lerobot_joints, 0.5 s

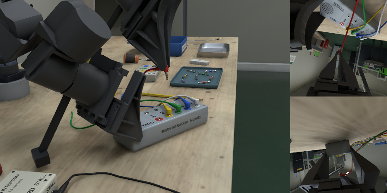R joints 6 2 138 -1 50 -35, 398 -173 29, 43 70 -57, -84 54 2, 65. L joints 52 35 67 32 113 30, 449 -115 134, 72 -27 -64, 25 96 -12, 8. Camera 608 -634 272, -33 88 -34, 94 33 -4
{"right_j1.pos": 6.0, "right_j2.pos": 1.9, "right_j3.pos": 138.4, "right_j4.pos": -1.5, "right_j5.pos": 49.6, "right_j6.pos": -35.1, "right_grip.pos": 86, "left_j1.pos": 51.6, "left_j2.pos": 34.9, "left_j3.pos": 67.3, "left_j4.pos": 32.3, "left_j5.pos": 113.3, "left_j6.pos": 30.0, "left_grip.pos": 11}

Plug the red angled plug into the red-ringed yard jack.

{"right_j1.pos": 6.0, "right_j2.pos": 1.8, "right_j3.pos": 138.5, "right_j4.pos": -1.5, "right_j5.pos": 49.6, "right_j6.pos": -35.2, "right_grip.pos": 73, "left_j1.pos": 51.6, "left_j2.pos": 35.5, "left_j3.pos": 68.1, "left_j4.pos": 32.0, "left_j5.pos": 113.2, "left_j6.pos": 30.0, "left_grip.pos": 0}
